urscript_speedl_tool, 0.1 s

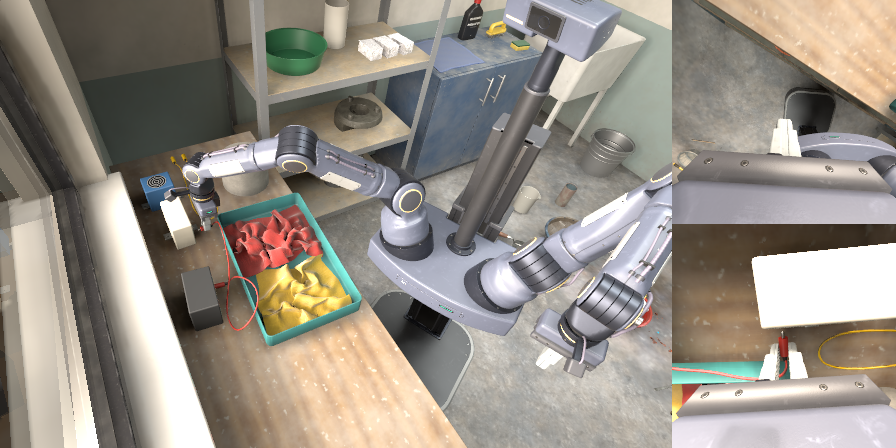R -322 987 848, -6 100 -3, -50 0 87, 12. L 475 755 340, 0 100 0, -81 0 58, 0. Base. Camera 1042, 6 75 66, 100 -8 0

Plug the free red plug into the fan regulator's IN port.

speedl(in_tool([0.032, 0.011, 0.002, 0.00, 0.00, 0.00]), a=5) # right
rq_move(255) # right
speedl(in_tool([0.000, 0.000, 0.000, 0.00, 0.00, 0.00]), a=5) # left
rq_move(255) # left
set_base([0.000, 0.000, 0.00])
